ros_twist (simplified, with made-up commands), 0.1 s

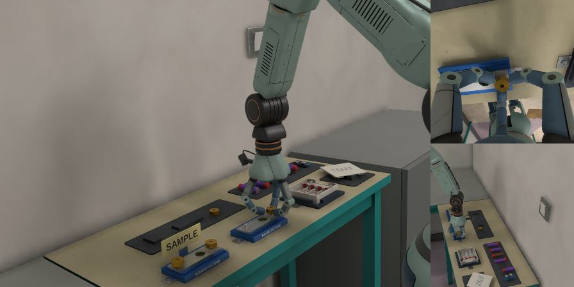R 371 -215 24, 1 0 -100, -86 -50 -1, 26, tips 0 -22 132, 18 10 132, -18 9 132. Base. Camera 53 842 485, 38 -89 -25, -93 -37 -8

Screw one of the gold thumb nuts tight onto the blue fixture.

twist: {linear: {x: 0.000, y: 0.000, z: 0.000}, angular: {x: -0.01, y: 0.04, z: 2.07}}
gripper: {position: 0.028}
thumb: {thumb_x: 0.000, thumb_y: 0.000, thumb_z: 0.000}
index: {index_x: 0.000, index_y: 0.000, index_z: 0.000}
middle: {middle_x: -0.009, middle_y: 0.009, middle_z: 0.001}
cmd_vel: {linear: {x: 0.000, y: 0.000}, angular: {z: 0.00}}
